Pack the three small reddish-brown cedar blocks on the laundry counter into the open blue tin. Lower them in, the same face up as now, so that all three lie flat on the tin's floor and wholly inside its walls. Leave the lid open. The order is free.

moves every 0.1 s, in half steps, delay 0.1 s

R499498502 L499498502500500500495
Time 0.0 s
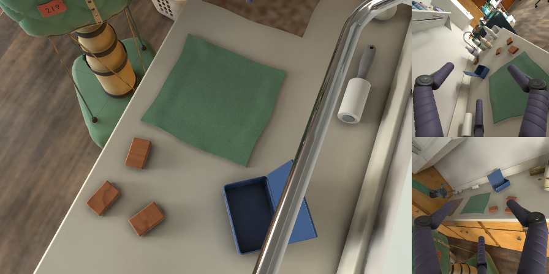C570 R380625313598518500501490401102e317550373 L510641385470510405413537532102e506553463

L498498491504498501500
L498498477507496504489
L497498451517490507500
R498496501 L495500428524486511482
L495500409532482513500
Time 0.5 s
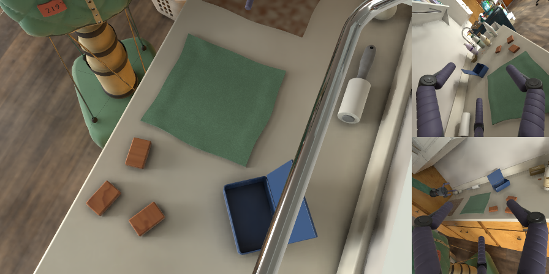C570 R380625313598518500501490401102e317550373 L510642377474517405410530530085e503550459

L493502398535480516492
L496504391537480517500
L495506386537478517491
L496512381535478516500
L497514379534476514492
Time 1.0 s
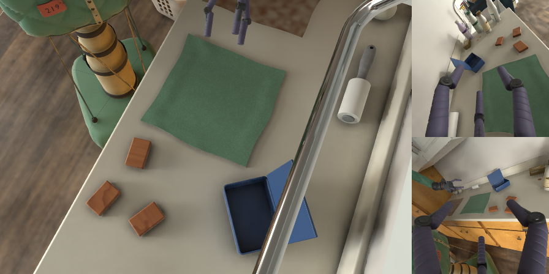C570 R380625313598518500501490401102e317550373 L509644352484541410403511522069e497545448

L498520375532476513500
L498524375528476512492
L500530375523478508500
L499536377519478507493
L501540378515480504500
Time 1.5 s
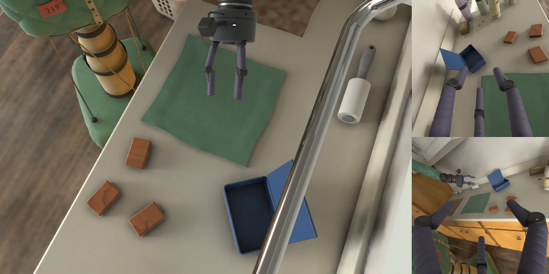C570 R380625313598518499501490401102e317550373 L509651323495558418400499506049e494550428

L503544380512480503493
L505548381506480500500
L504550383505480497493
L504552383503480497500
L506552383503480497495
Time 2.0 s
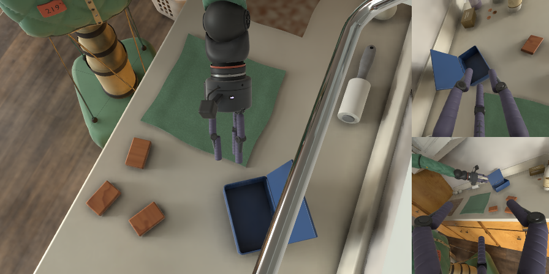C570 R380625313598518499501490401102e317549373 L510662295506563423400499491035e490566407

L506556390502482499500
L506556398502484499500
L505556424501486498500
L504550455
L504538487
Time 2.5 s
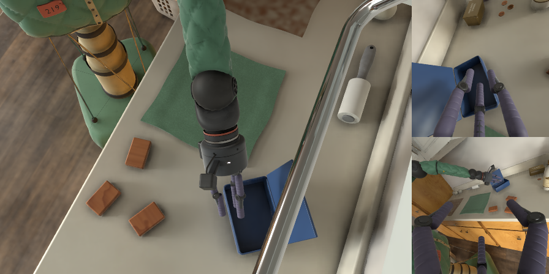C570 R380625313598518500501490401102e317549373 L510675275515565425402499479031e483588392

hold
hold
hold
hold
hold
hold
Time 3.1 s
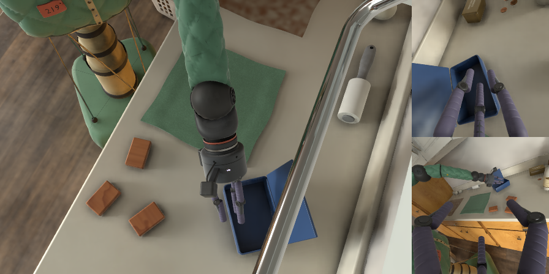C570 R380625313598518500501490401102e317549373 L511678274516564425402500479031e482591392

L498496506
hold
L498494506
hold
hold
hold
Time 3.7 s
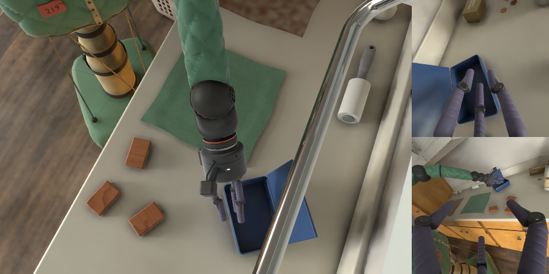C570 R380625313598518500501490401102e317549373 L511678274516564425402500479031e482591392

L499512504
L501528504
L501542504
L501544504
L499542504
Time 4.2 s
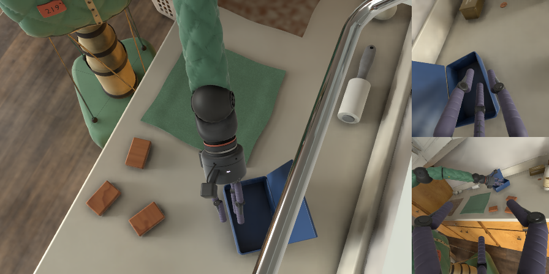C570 R380625313598518500501490401102e317549373 L511684274516564425402500479031e482596391

L499536504
L499522504
L499508504500500500469
L499504504
hold
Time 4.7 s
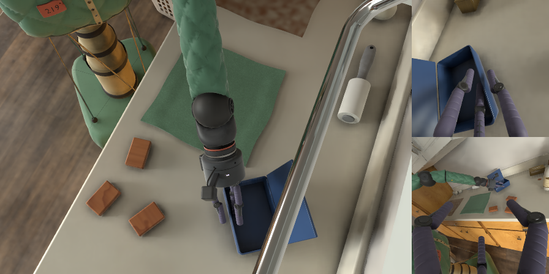C570 R380625313598518500501490401102e317549373 L511689274516564425402500479030e482601390

hold
hold
hold
hold
hold
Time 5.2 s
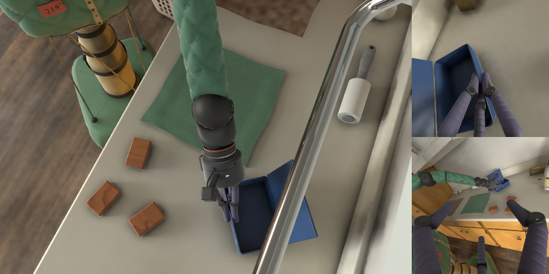C570 R380625313598518500501490401102e317549373 L511690275516565425402500479007e482601390

hold
hold
hold
hold
L499492504
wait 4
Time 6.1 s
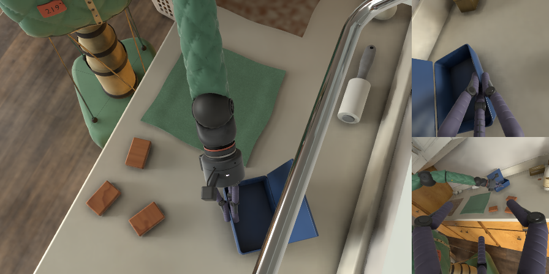C570 R380625313598518500501490401102e317549373 L511690275516564425402500479007e482601390

L498496508501506498500
L494494513501512498500
L492494521499518498500
L488494528498522499500
L485496531500524500500
L482494532500526500500
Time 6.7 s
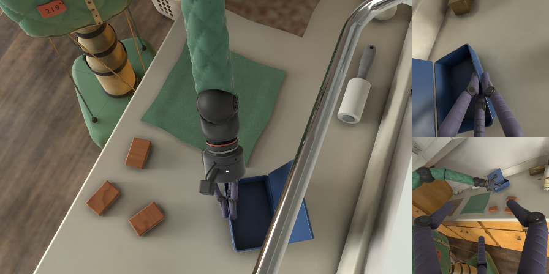C570 R380625313598518500501490401102e317549373 L509689278508564424400501490007e489593390

L482496532500526500500
L485496531500526500500
L486496529500526500500
L486498529500526500500
L490498526500522500500
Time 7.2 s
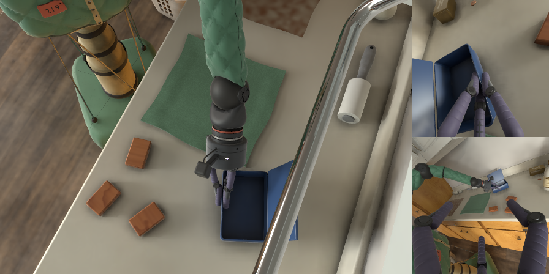C570 R380625313598518500501490401102e317549373 L506689284492564424401500511007e495590393

L492498521500518500500
L494498515
L498496508498504499522
hold
hold
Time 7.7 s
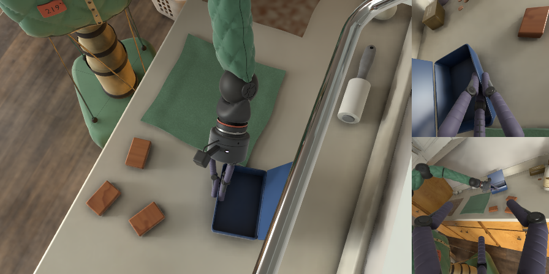C570 R380625313598518500501490401102e317549373 L504690287484564425402500521007e496590394

hold
hold
hold
hold
L499500504
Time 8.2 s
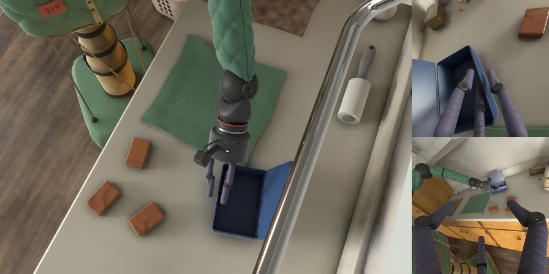C570 R380625313598518500501490401102e317549373 L504689287484564425402501521029e496589394

hold
L499500504500500500500
hold
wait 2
L499480504
L499460504
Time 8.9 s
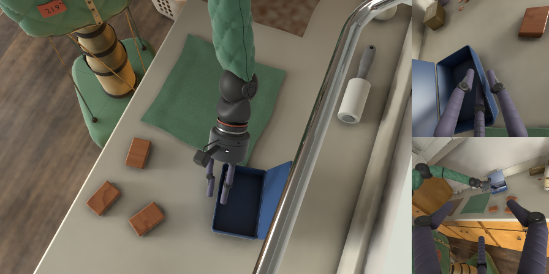C570 R380625313598518500501490401102e317550373 L504689287484564425402501521029e496589394

L496430505500502500500
L484420512501504498510
L452434530504512493500
L420462548510520488518
L397484562511528482500
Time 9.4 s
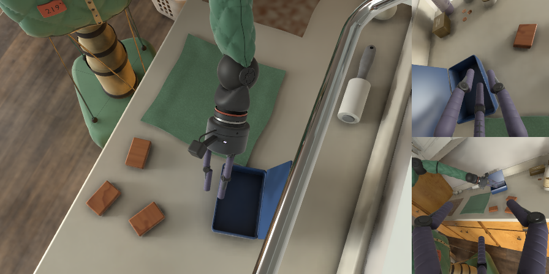C570 R380625313598518500502490401102e317549373 L500676290483566427403503525036e494575398

L388492564510530480514
L388498564504530478500
L391500561500530477511
L402502553496528478500
L412500546493524479500e464484509
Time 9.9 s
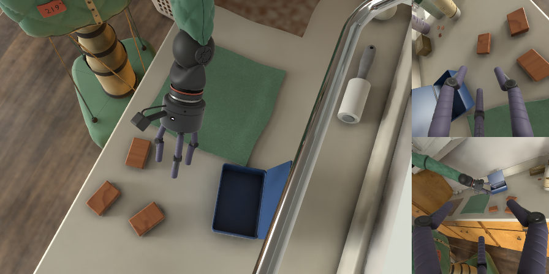C570 R380625313598518500502490401102e317550373 L476675303479572434413517546066e486564401

L422502540491522481506e466492511
L422514540489522480500e464506511
L427528538489522480500e462526508
L446540528492516485500
L475542516
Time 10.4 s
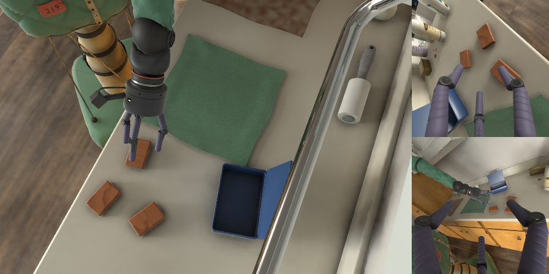C570 R380625313598518500502490401102e317550373 L458679311479571432426533558072e478565404

L494530507
hold
hold
hold
hold
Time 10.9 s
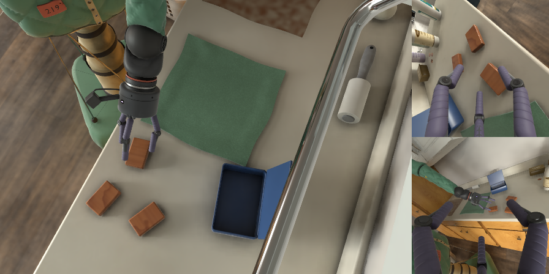C570 R380625313598518500501490401102e317550373 L456684312479570432428536559072e477569403

hold
L501498502
L502500501
hold
hold
hold
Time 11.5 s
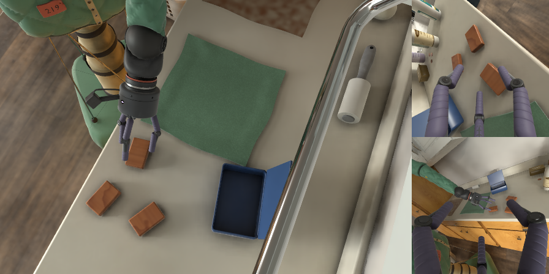C570 R380625313598518500501490401102e317550373 L456684312479570432428535559072e478569403

L501512504
L501528504498500499500
L501538504
L501532502
L501518502
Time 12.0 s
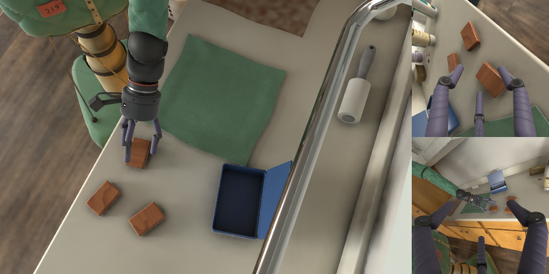C570 R380625313598518500501490401102e317550373 L456690312479570432428536559072e478574401

L499506502500500500466
L501498502
L499498502
hold
L501498502
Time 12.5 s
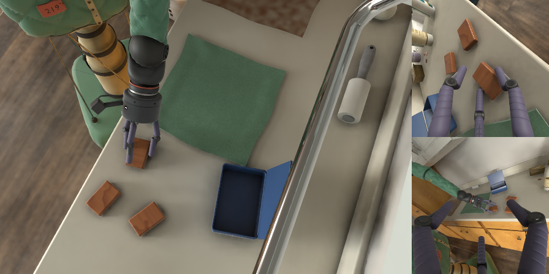C570 R380625313598518500501490401102e317550373 L456691312479570432428536559053e478575400

hold
hold
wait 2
L499480502
L501460502
L504426501502496501500
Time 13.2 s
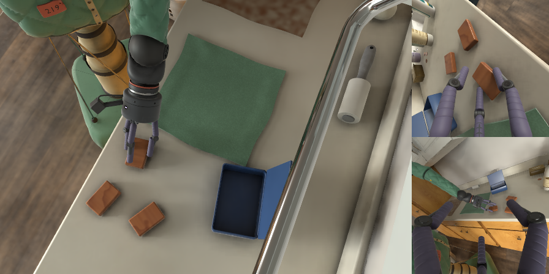C570 R380625313598518500501490401102e317550373 L456689312479570432428536559052e478573401

L508408502506494502500
L519414499514484502500
L532436497522476502500
L539464494527470501500
L541480495529468502500
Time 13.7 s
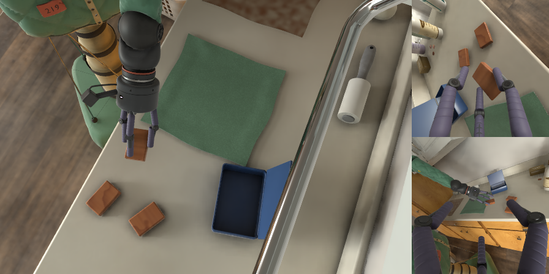C570 R380625313598518500501490401102e317550373 L461674311487577438420528553052e475560406

L543490494529466502500e482508497
L545492494527464501500e487510488
L549492489521462498500
L552494484518460497500
L556496478511458497500
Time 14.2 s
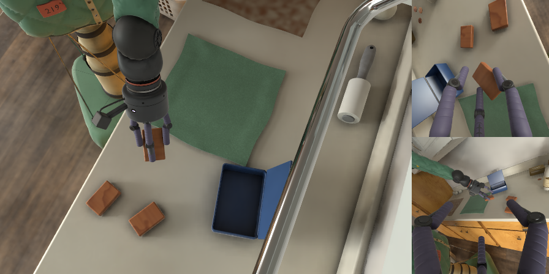C570 R380625313598518500501490401102e317550373 L471672308502588453407520532052e472563405

L557496475507456498500
L560496471502456494500
L560498471498456493500
L559500469494456492500
L559500467490458491500
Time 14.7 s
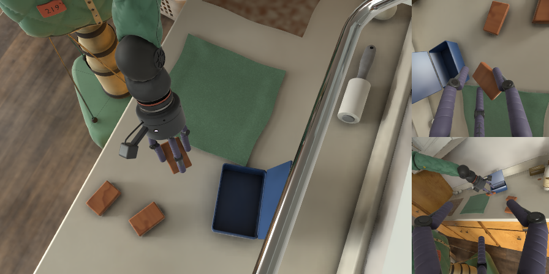C570 R380625313598518500501490401102e317550373 L485672301520589458402522500052e470570400

L557500466488458490500
L559500467489458488500
L557500466489458488500
L557500466487460488500
L558500464487460488500
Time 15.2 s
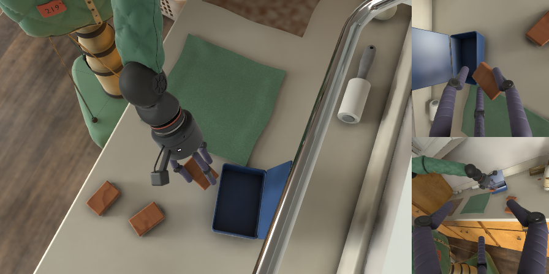C570 R380625313598518500501490401102e317549373 L498673293540583461410528466052e467581394

L558502464486460490500
L557502466488458490500
L557500466488460490500e482588453
L555500468489462488500e480592453
L549500472489464488500e482586453
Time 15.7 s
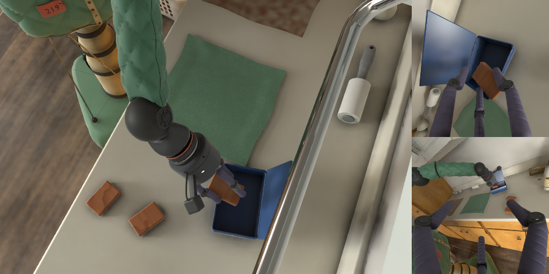C570 R380625313598518499501490401102e317549373 L511674285557576470428530437052e464598385

L539500480490472491500e489566459
L529500487493480494500e492552471
L516498494495490496500e495534480
Le499516489
hold
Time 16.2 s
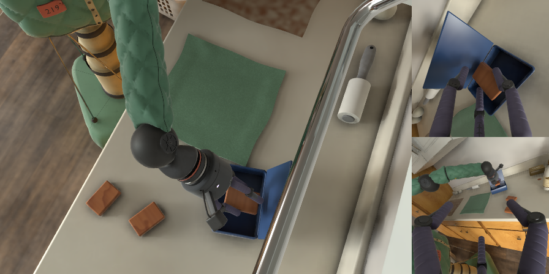C570 R380625313598518500501490401102e317549373 L517675281565572476440529426052e462607379

L501496504500500500500
hold
hold
L501512504
L501526504499500502500
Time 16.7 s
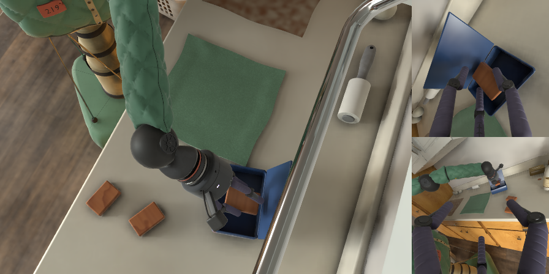C570 R380625313598518500501490401102e317549373 L517675281565572476440529426052e462607379

L501542504
L501548504
L501548504e501536490
L501542504e503528490
L501532504e500528492
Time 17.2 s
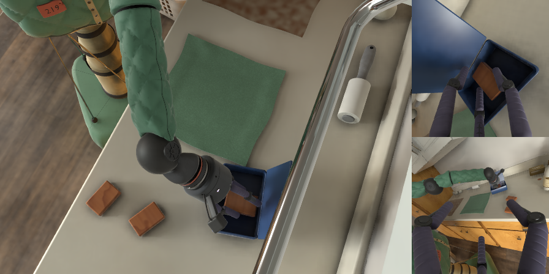C570 R380625313598518500501490401102e317549373 L517686281564573476440529426052e462613378

L498526506
L499514504
hold
L501498504
hold
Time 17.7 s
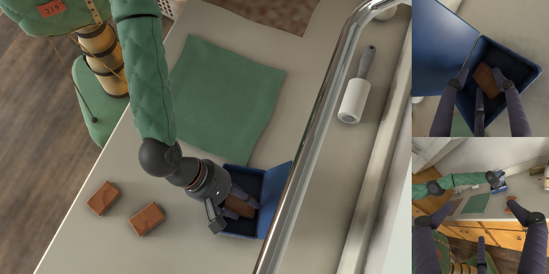C570 R380625313598518500501490401102e317549373 L517690281564573476440529426052e462616377

hold
hold
L501498504499500502510
L501498504499500502505
hold
L501498504500500500500
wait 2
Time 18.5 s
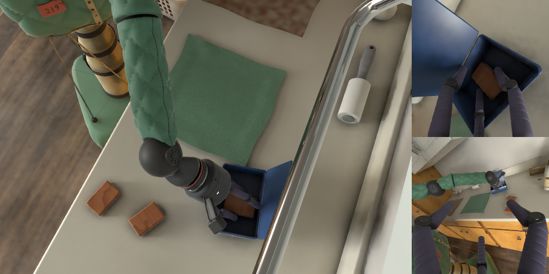C570 R380625313598518500501490401102e317549373 L517690281564573476440529426057e462617377

L501492504
L500482506498500501500
L500472506495498505500
L501472511487494511500
L501484517481492517471
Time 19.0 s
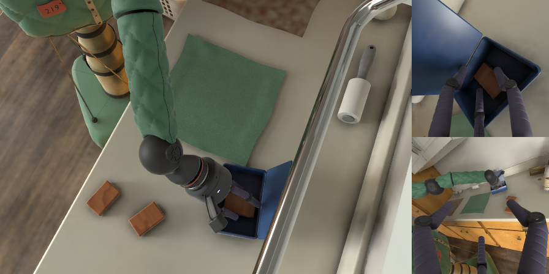C570 R380625313598518500502490401102e317549373 L517687281563574474440524424057e463612378

L504494522475488522500
L506496524470488525500
L504498524470488527500
L502496521472488525500
L503496518478490519500
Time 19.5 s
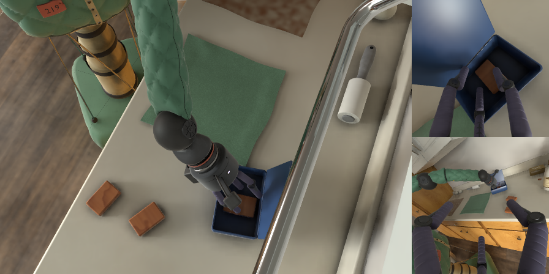C570 R380625313598518500502490401102e317549373 L517686285552577463445496416037e470602386

L501496513484494514500
hold
L503496505
hold
hold
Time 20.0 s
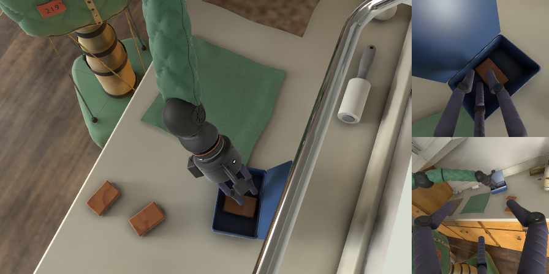C570 R380625313598518500501490401102e317549373 L518686287548577459448487415028e472600389

hold
L501504504
L501512504
L501518504
L499518502
L498512491498500499500
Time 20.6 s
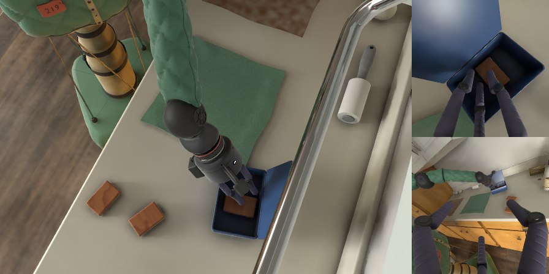C570 R380625313598518500501490401102e317549373 L518689287548578459448487415028e472602389

L496502478
L494498469
L493496465498500501500
L495496467
L494496471
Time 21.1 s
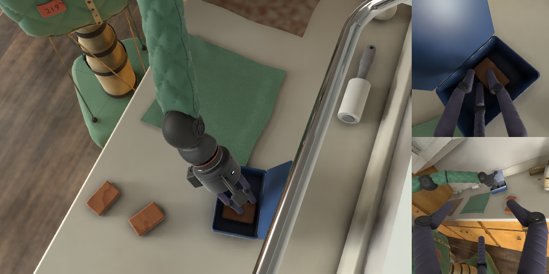C570 R380625313598518500501490401102e317549373 L517690280548577458448486415028e470607384

L494496476498500499500
L494496477
L496496486
hold
L501496502
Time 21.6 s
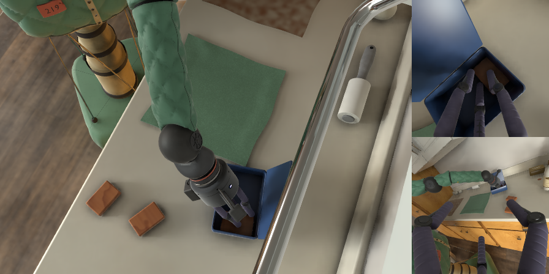C570 R380625313598518500501490401102e317549373 L515690275548577458448486415028e468612381

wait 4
L501496504
hold
hold
L500478508498500501500
L499458512
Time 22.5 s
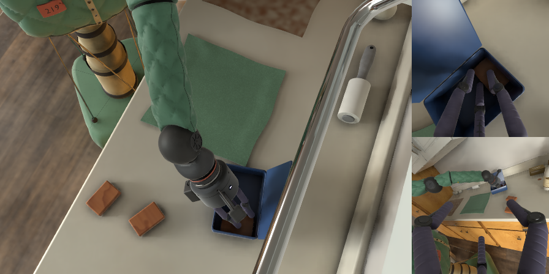C570 R380625313598518500501490401102e317549373 L515690275548577457448485416028e468611381

L497424512
L490410512500504500503
L481420507500516494500e501438519
L472450504499528489505e497460524
L465478500498538485500e497476524
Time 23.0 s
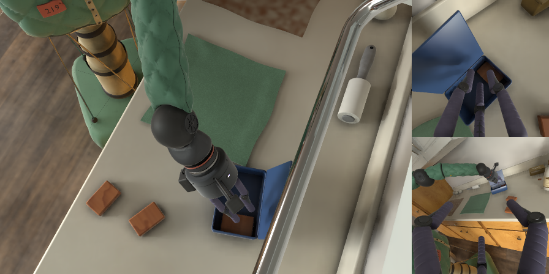C570 R380625313598518500502490401102e317550373 L512674276546575452441486421033e469596386

L465490498496540484504
L465496498496542484500
L465498498496542484500
L465496498496542484500
L465496498496542484505
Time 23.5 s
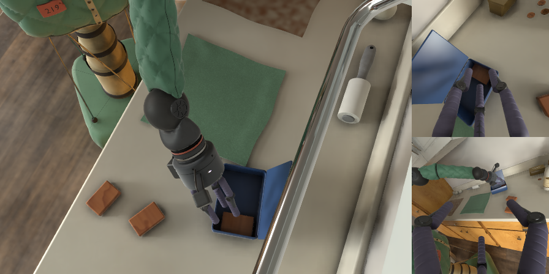C570 R380625313598518500502490401102e317549373 L504673275538568437417494444037e469593391

L465496498496542484500
L465496498498542485503
L465496500496542484500
L465496500496542484503
L465498500496542484500
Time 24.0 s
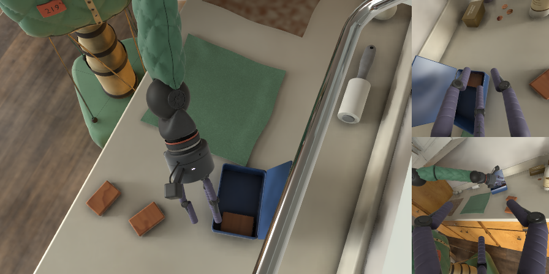C570 R380625313598518500502490401102e317549373 L496673274523562425404504474048e470592396

L465496500496540484500
L465496500496540484500
L463498500496542484505
L465498500496542484500
L465498500498542485503
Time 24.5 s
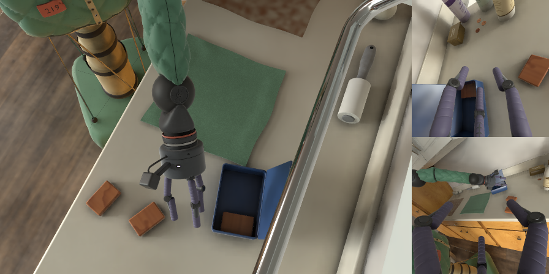C570 R380625313598518500501490401102e317549373 L487673273505558419402517506053e471593397

L464498502498542485500
L462498502500542485503
L462500502500542485500
L463498500502542486500
L462500502504542487503
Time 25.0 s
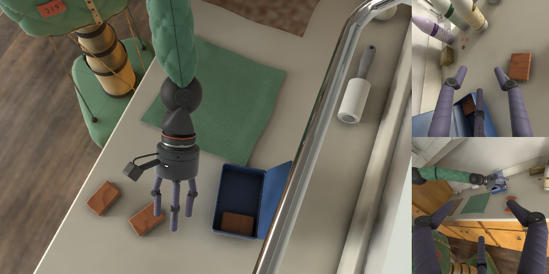C570 R380625313598518500501490401102e317549373 L479674273485559420412528537059e475591394

L464500502504542487506
L463500504506542487500
L463502504506542487500
L463500504508542488500
L463502504510542488505
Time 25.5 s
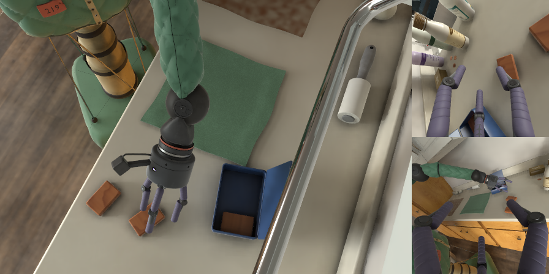C570 R380625313598518500501490401102e317549373 L470675273467565431432534565065e477590389

L464502502512542489500
L466506503512540487500
L470518504512538489500
L474530505509532490500
L482540505506522493500
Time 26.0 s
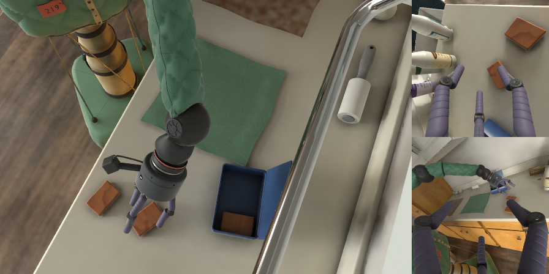C570 R380625313598518500501490401102e317549373 L463678273455574449458533585070e474597382

L491540504501510496503
L499526504
hold
hold
hold
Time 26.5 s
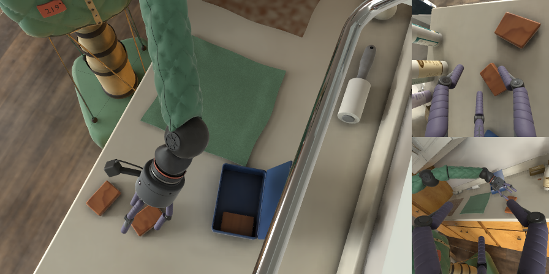C570 R380625313598518500501490401102e317549373 L462684273454575452463533587073e473602381

hold
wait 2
L501512502500498500500
L501528502
L501538504500498500500
L501532502
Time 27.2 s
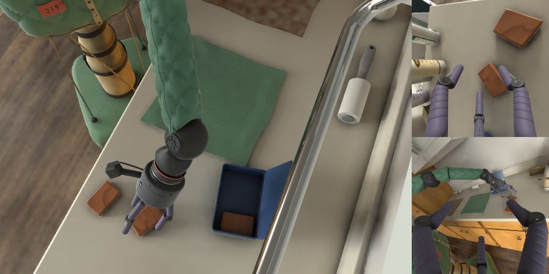C570 R380625313598518500501490401102e317549373 L462689273455575452462533587073e472605380

L501520504
L501508504499498502465
L501500504
hold
hold
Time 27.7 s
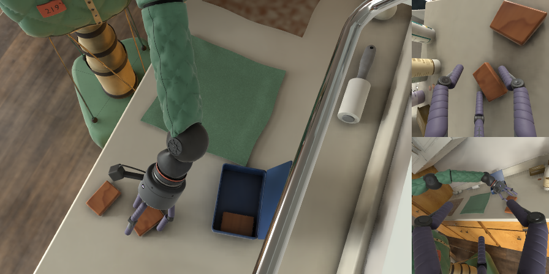C570 R380625313598518500501490401102e317549373 L462692273455574451461533586064e472608380

hold
hold
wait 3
L501478504
L501456504
L504422507498496499500
